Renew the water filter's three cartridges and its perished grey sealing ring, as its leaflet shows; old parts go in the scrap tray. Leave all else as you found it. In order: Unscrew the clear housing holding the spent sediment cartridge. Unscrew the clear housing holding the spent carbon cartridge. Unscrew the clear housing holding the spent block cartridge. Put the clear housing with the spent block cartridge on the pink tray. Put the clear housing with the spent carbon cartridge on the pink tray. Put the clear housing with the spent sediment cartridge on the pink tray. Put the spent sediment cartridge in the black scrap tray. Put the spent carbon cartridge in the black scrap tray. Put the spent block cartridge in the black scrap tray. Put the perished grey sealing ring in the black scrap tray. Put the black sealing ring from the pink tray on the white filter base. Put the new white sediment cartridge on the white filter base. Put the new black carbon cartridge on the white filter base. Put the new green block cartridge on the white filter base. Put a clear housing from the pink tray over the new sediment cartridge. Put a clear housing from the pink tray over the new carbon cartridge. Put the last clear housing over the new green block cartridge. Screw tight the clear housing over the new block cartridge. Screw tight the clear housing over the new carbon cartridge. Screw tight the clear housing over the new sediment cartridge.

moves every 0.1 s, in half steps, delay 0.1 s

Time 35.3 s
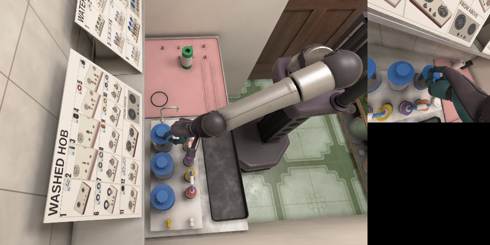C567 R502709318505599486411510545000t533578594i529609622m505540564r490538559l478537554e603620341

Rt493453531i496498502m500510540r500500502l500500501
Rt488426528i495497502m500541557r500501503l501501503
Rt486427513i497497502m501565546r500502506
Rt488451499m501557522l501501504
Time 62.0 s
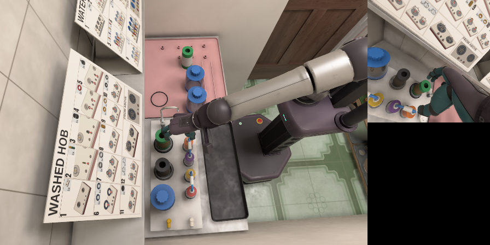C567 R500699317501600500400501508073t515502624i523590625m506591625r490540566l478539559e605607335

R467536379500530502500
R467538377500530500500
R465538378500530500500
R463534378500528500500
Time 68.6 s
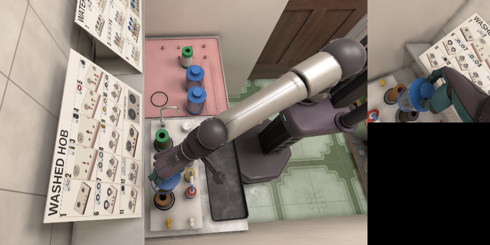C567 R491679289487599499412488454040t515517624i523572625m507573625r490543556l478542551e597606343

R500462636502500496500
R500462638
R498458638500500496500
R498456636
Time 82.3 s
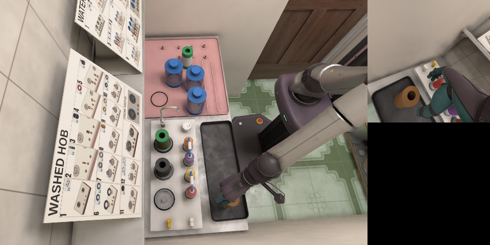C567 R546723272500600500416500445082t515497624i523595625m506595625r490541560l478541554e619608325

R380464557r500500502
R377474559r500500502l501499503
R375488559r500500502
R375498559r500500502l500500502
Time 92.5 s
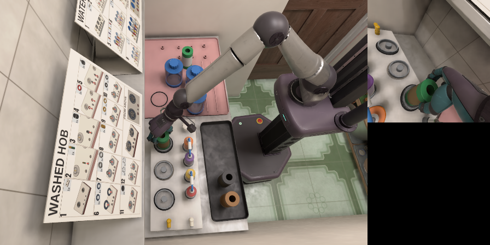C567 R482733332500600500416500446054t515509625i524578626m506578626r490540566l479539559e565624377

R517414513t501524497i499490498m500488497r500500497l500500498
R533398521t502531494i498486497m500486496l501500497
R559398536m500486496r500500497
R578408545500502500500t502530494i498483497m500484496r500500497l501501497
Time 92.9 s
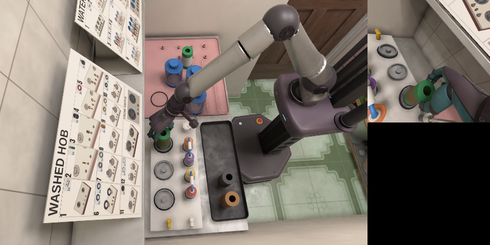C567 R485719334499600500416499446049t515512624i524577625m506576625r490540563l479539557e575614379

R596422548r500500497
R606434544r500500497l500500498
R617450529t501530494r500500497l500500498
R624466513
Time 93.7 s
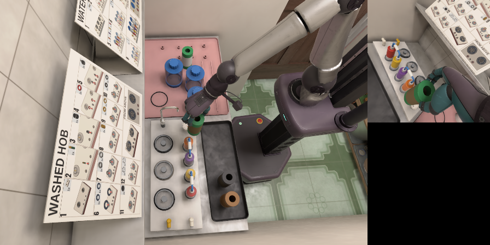C567 R519704340499600500416499446049t515512625i524576625m506575626r490540558l479540553e605597383

R595552428r500501499l500501499
R587558426500498498500
R581562421
R577568421r500502499
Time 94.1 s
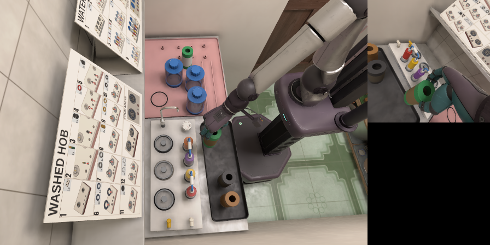C567 R538714326500600500416500446049t515512625i524576625m506575626r490541557l478541551e608596372

R571576427
R561586436
R542594458e425540431
R523594479e410550450
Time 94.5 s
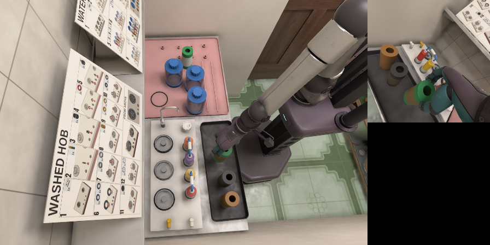C567 R548726315500600500416500446049t515512625i524576625m506575626r490543556l478541551e604598361

R510578494
R504556500
R504530500
R506522502
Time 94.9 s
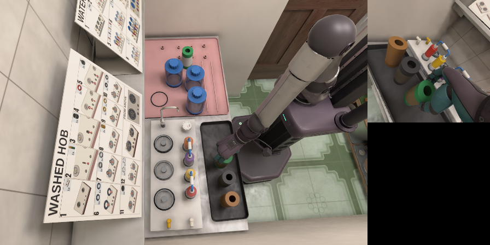C567 R550739312500600500416499446049t515511624i524576625m506574625r490543556l478541551e591605353

hold
hold
hold
Rt501516498i499493499m500493498
R508512504t501500500i500500501m500500501
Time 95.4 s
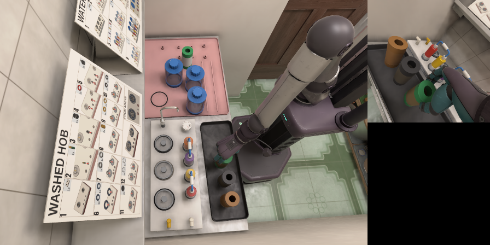C567 R550740312499600499416499446049t514510624i524575625m506573624r490543556l478541551e590606353

R508490504t500498500i500502500m500502500
R504456502t500496500i500504500m500504500
R486416501t500491500i500512500m500513500r500499502l500499501
R462396500t501485499i500518499m500520500r500497503l500499504
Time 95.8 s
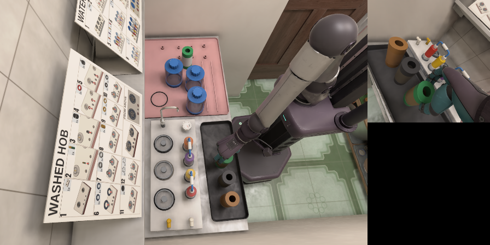C567 R550735312500600500416500446059t514506624i524581626m506579625r490543556l478541551e596602355

R426404497500498502500t501490500i500514500m500515500r500498506l500499503
R396424496t501498500r500499504l501499506
R376444497500496500500i500501500m501501500l501499504
R366456498r500500502l501499504
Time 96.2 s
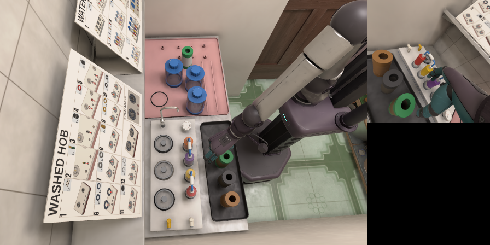C567 R535721311500600500417500445082t515498624i524595625m506594625r490541562l479539557e601599359

R364464498r500500502l500500502
R364472498t500501500r500500502
R364484500r500500502l500500501
R364498500r500500502
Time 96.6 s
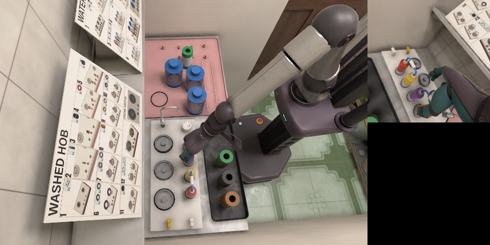C567 R511716310500600500417500444080t515499624i524594625m507594625r490541564l478539559e590605359

R370526503r500500502
R378554501
R394582502
R408600502498502502500
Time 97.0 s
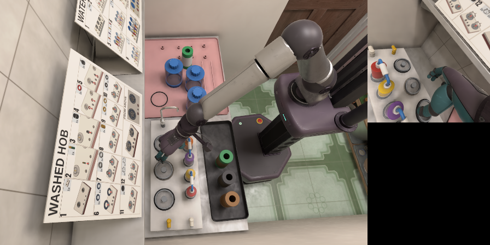C567 R489723310501600500417501444080t515499624i524594625m507594625r490540566l479539560e574617358

R428614503498504502500
R444620504
R466610503500504502500
R484590501
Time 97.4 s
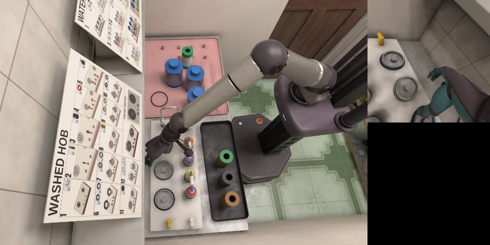C567 R479740310501600500416500445080t515499624i524594625m507594625r490540566l479539560e563630357

R498554500
hold
R502506502
hold
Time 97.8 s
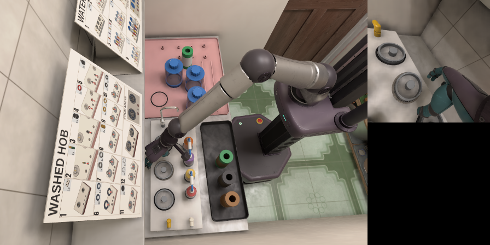C567 R477750310500600500416500446080t515499624i524594625m507594625r490540566l479539560e558638356

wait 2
Ri500501500
Rt500497500i498504500m499488499
Rt500493500i495508500m498462482
Rt500490499i493509499m499454463
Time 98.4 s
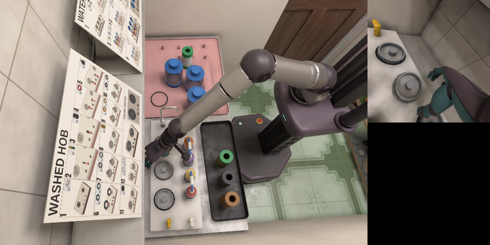C567 R477750310500600500416500446080t515499624i523596625m506592625r490540566l479539560e558638356

Rt500492499i493507498m501467456
Rt500495499i496503499m501486471
hold
Rm500498493
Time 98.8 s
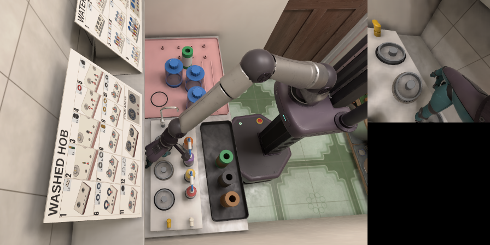C567 R477750310500600500416500446072t515488623i515605624m506545581r490540566l479539560e558638356

hold
R502504504t500512502i500489502
R502516506500498500500i500483500
R502528506t500513501i500485497
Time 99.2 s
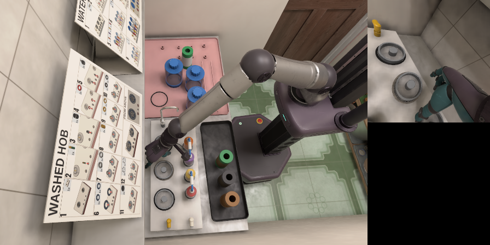C567 R477750310500600500416500446068t515490624i515603624m506543574r490540566l479539560e558638356

R500534506t500509497i500488489
R500532506t500509492i500491487
R500530506t501511485i500496492
R500526504t501508487i500498495
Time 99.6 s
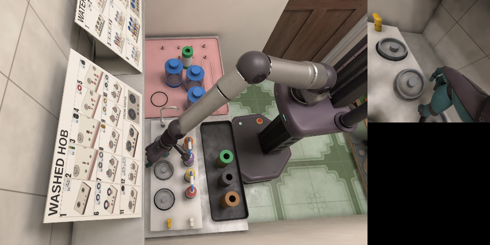C567 R477755311500600500416500445041t515506622i515582615m506543574r490540566l479539560e555642357

R502520500t500504499i500496497m500500499r500500499l500500499
R504518498t499499501i500498497m501500500r500500501l501500500
R506516496t499500498i500500501r500500501
R508518494t500504496i500499501m500500499r500500499l500500499
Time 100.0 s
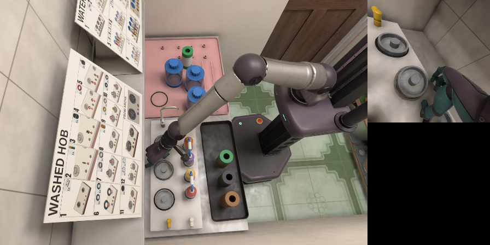C567 R477759311500600500416500445032t515513614i516578610m506543574r490540565l479539559e554645357

R510514490t501505497i500497500m500500497r500500497l500500497
R513510487
R517508485m500500497r500500497l501500497
R515506487t501501499i500499499m500500497r500500497
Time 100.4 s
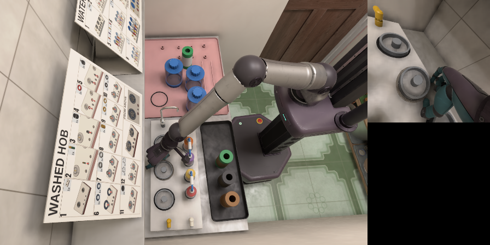C567 R478761309499600500416499445027t514518609i516576609m507543571r490540563l479539557e554646355

Rm500500497l500500498
Rt503499500i500501500m500500497r500501498l500501498
Rt503501499i500499499l500501499
Rt503503499i500498499m500500501l500501500
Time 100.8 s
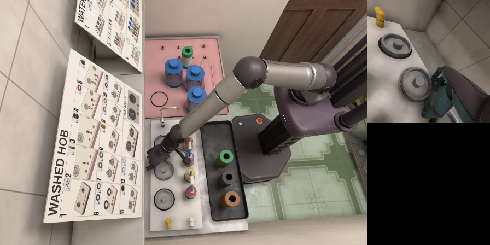C567 R478761308499600500416499446027t513518607i516576608m506543567r490541560l479540554e554645355

Rt503502499r499500501l500500502
Rm500500503r499500502
Ri500498500r500500502
R508500494t503501500i500499500m500500504r500499503l500500502
R508496494t503500500m500500504r500499503
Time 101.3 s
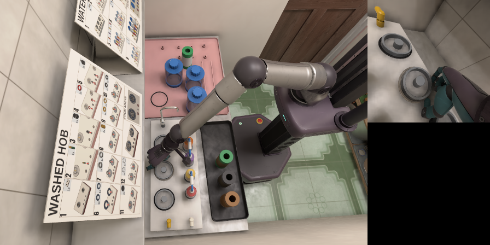C567 R478761309499600500416499446027t513518607i516576608m506543571r490541563l478540556e554645355

R508492494m500500504r500499503l500500502
R508488494t504500499r500500502
R506482494l500500501
R506478494t505500499
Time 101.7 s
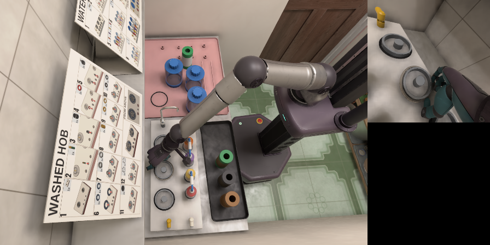C567 R479761309500600500416500446027t514518607i516577608m506543574r490540566l478540558e555645355

R506474494t503502499i500499499m500500499l501499501
R506474490t502505499i500497499m500500497r500500498l501499499
R508476488r500500497l501500498
R509478484m500500497
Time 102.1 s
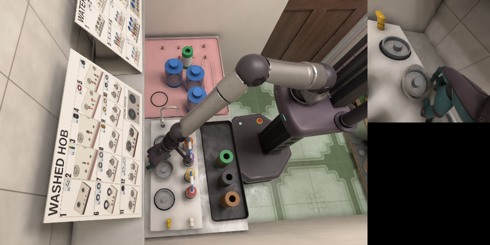C567 R479758309500600500416500446027t514518607i516578609m506543573r490540565l479539558e555643355

R511476482m500500497r500500497l501500498
R511470480m500500497r500500497l500500498
R510470490t501497500i500500499m500500504r500500502l500499502
R513468483i500501500r500501504
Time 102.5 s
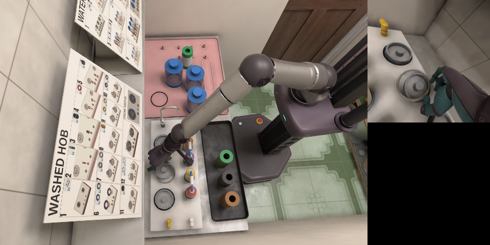C567 R481753306500600500416500445022t516522606i516575608m507543570r490540562l479539556e558639353

R500504504 B500500500
Rr500500502l500500502
hold
hold
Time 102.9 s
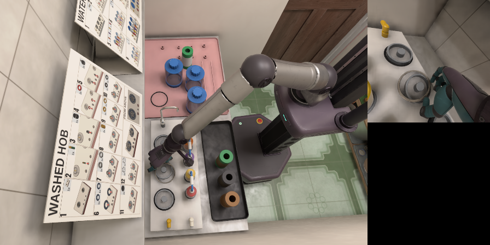C567 R480754306500600500416500445026t517518606i516576608m506543574r490540566l479539559e557640353

hold
R513480485
R523464469
R532462455
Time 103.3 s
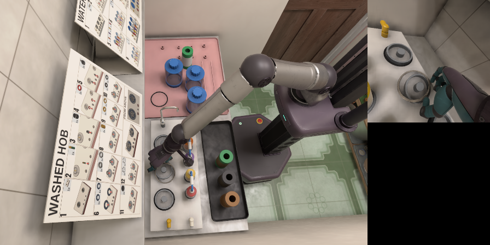C567 R481753305500600500416500445026t517518606i516576608m506543574r490540566l479539560e558640353

R532476457
R521490471
hold
hold
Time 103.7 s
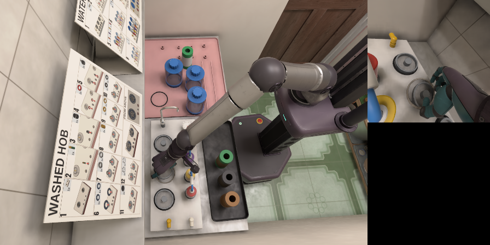C567 R486749298500600500416500445026t517518606i516576608m506543574r490540566l479539560e562635346

hold
hold
Rt500498504i500504506m499500504
Rt501491512i501513514m499504521
Rt499482517i502524516m498525543
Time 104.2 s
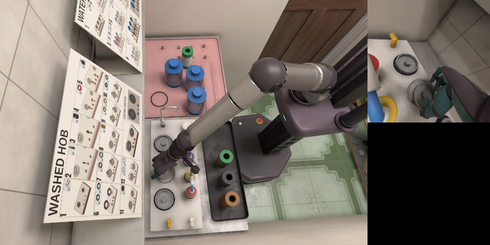C567 R486749297500600500416500445032t517515611i516581615m506543581r490540566l479539560e563635346

Rt498475512i506525509m500548544
Rt497480505m500557528
Rt501488500i505505500m502540509
Rt500496500i503501500
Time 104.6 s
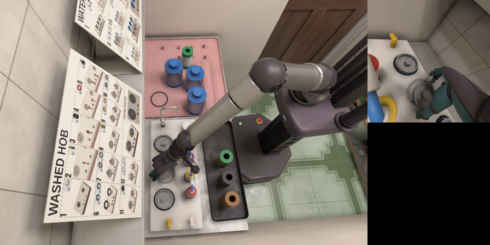C567 R486749297500600500416500445094t515491624i522606624m505594626r490540566l479539560e563635346

Rt500498499m501507499
Rt499499500
R502498502500502500500
R502500500498508500500
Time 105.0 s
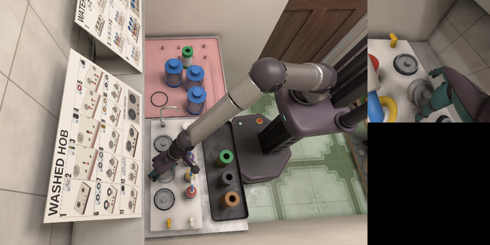C567 R486749298500600500416500445096t515488623i524606624m506606625r490540566l479539560e563635346

R502504498498512500500
R500516496500514500500
R500530498500512500500
R500536500
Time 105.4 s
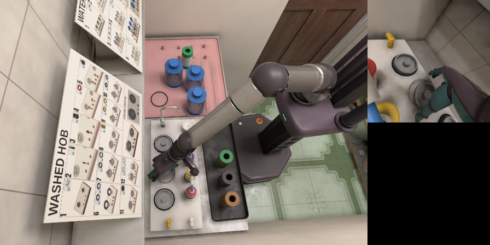C567 R486751297500600500413500451096t515488623i524606624m506607625r490540566l479539560e564636342

R502536502
R502522502
hold
hold
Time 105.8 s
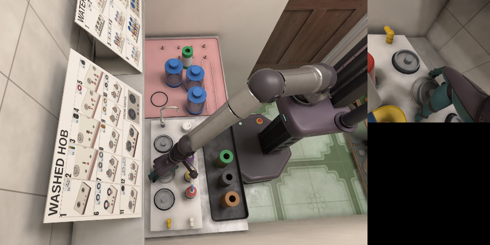C567 R486756297500600500412500453096t515488623i524606624m506607625r490540566l479539560e562640340

hold
Rt500507501i500492501m500493500
Rt500511501m500488500
Rt500507501i500493500m500494500
Rt500499500i500495500m500494500
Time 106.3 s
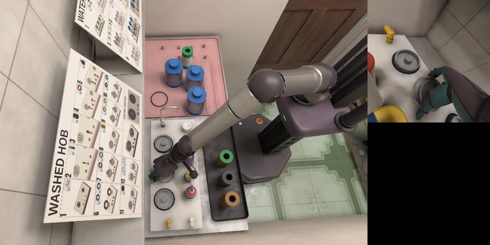C567 R486756297500600500412500453089t515494623i524599625m506597625r490540566l479539560e562640340

Rt500502502i500497501m500500501r500500499
Rt500504502m500498501r500500497l501500498
Rt500505501
Rt500506501i500497500m500498500r500500497l501500497
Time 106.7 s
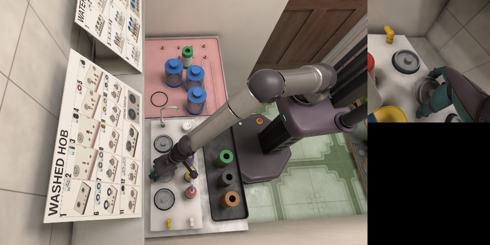C567 R486756297500600500412500453087t515495625i524597626m506596626r490540564l479539559e563640340

Rt500504501i500496501r500500497l500500497
hold
Ri499496501m500498500r500501498l500501498
R502494502r500501498
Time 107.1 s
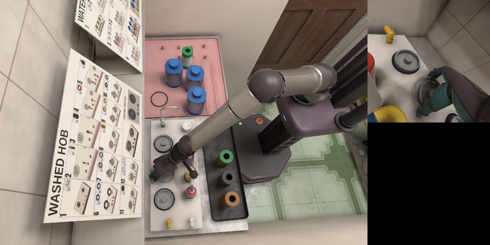C567 R486756297500600500412500453086t515495625i524597626m506595625r490540561l479539555e562640340

R502486502m500499500l500501499
R500474502
R500462502r499501499l500501499
R502448502
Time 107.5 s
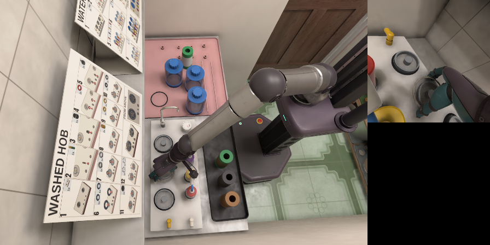C567 R485754297500600499412500453086t515495625i524597626m506594625r490541560l479540554e563639340

R502440502
R502452502
hold
hold
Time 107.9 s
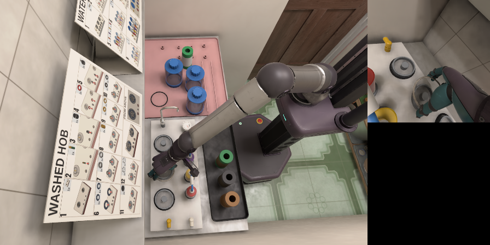C567 R486746297500600499412500453086t515495625i524597626m506595625r490541559l478541554e566633340

hold
R512466502500502500500
R524432503
R538398504500504500500
R550386508500504500500
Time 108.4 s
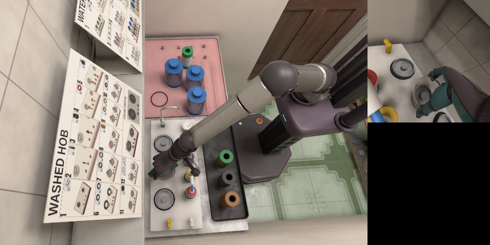C567 R488739297500600500411500454086t515495625i524597626m506595625r490541559l478541554e572626340

R563386515
R577394525
R592414542
R604436554500498498500
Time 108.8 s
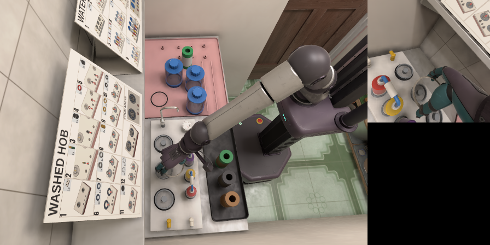C567 R498720299500600499411499455086t515495625i524597626m506595625r490541559l478541554e587611344

R611462567500496498500
R613482573500494498500
R611504579500492500500
R607522582500492500500
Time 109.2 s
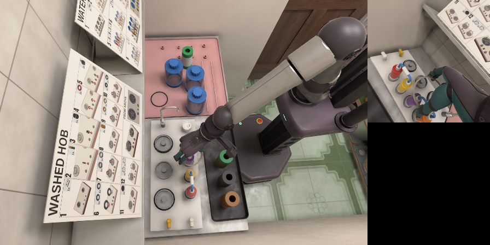C567 R515714309500600499412500453086t515495625i524597626m506595625r490541559l478541554e597603353

R599544584502492498500
R589562582502494498500
R577580577500494498500
R569592573500494500500
